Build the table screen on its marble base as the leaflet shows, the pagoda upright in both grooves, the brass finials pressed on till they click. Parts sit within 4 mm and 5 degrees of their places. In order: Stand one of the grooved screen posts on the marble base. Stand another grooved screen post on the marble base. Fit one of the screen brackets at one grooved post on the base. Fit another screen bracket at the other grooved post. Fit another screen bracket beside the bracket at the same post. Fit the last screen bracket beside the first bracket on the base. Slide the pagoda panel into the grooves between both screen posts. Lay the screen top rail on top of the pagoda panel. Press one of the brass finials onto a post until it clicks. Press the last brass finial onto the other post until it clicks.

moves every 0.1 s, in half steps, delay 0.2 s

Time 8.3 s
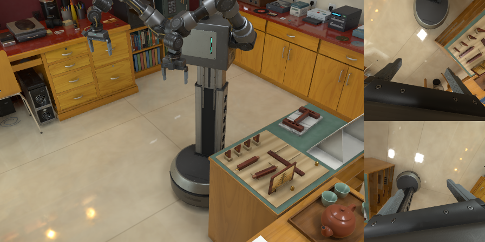C536 R380702687500600500408500540110e397623749 L483719632500600500592500460110e543619647

L506512497500498502460
L508530483498494502460
L518552456497482506460
L530562433497472510460
L546566413495462515463e555552404
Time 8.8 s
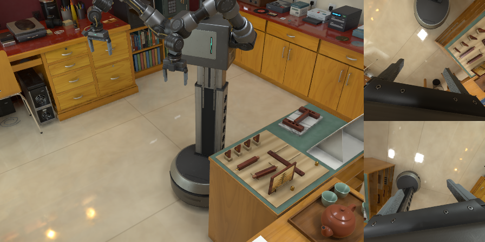C536 R380702688500600500409500540110e397623749 L485723630499600499593501462086e543621643

L559564402494454519500e580566388
L571564401496448520500e601580384
L575564404496448522500e613588397
L576568410498448522500e620594410
L578568412498446524500e626596428
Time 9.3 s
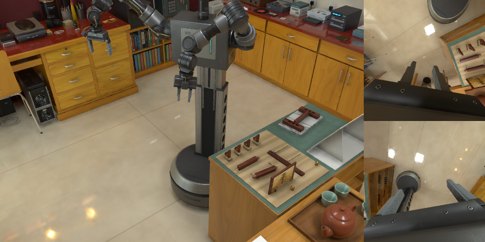C536 R380702687500600500409500540110e397623749 L498740608486599493599514499042e564639617

L583568420502446526500e629596446
L587568425503446528500e637602461
L592570431505446530500e642608476
L596570437507446529500e646612494
L599570444511446531500
